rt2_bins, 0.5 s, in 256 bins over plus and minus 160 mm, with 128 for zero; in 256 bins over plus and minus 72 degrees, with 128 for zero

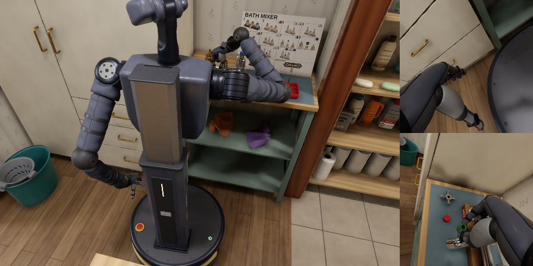R 478 -129 960, -5 4 -100, 55 84 0, 5, tips 15 32 124, 16 59 126, 7 44 66, -10 41 59, -22 40 54. L 68 242 409, 0 0 -100, -100 0 0, 96, tips 15 12 123, 21 -106 124, 4 -106 125, -13 -107 122, -28 -104 102. Base. Camera -770 -228 1673, 72 10 -68, 16 -99 1

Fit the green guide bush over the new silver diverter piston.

0 184 106 186 129 126 105 255 128 128 128 128 128 128 128 128 128 128 128 128 128 128 128 128 128 128 128 128 128 0 128 128 128 128 128 128 128 128 128 128 128 128 128 128 128 128 128 128
